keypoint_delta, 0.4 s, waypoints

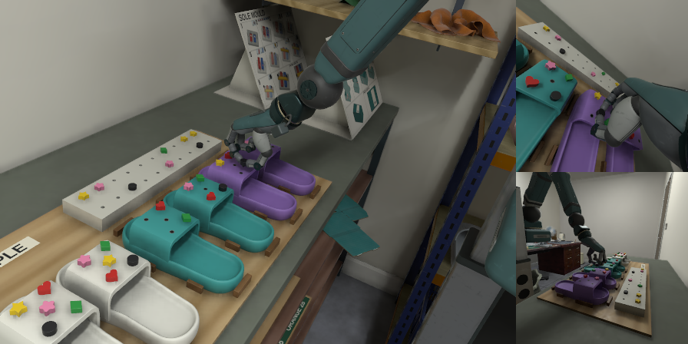R 42 428 762, -1 100 2, -78 -2 62, 4, tips 17 33 106, 18 59 108, 6 44 65. Base. Camera 518, 8 50 86, 99 -16 0

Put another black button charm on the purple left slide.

R498516498497500502504500496t500501499i500496498m500500500 B500500500
